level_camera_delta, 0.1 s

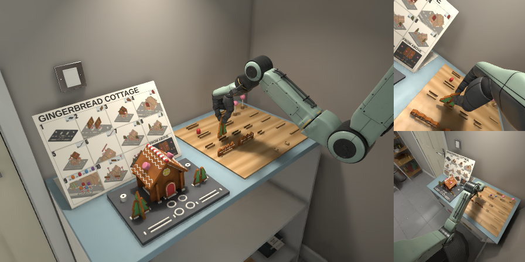R 79 510 975, -5 100 5, -65 -7 76, 0, tips 19 45 148, 22 66 150, 8 54 76, -13 50 68. Camera 631, -2 50 87, 100 4 0

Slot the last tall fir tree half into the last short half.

R490495473499483499500t501509497i501493498m500500500r500502499
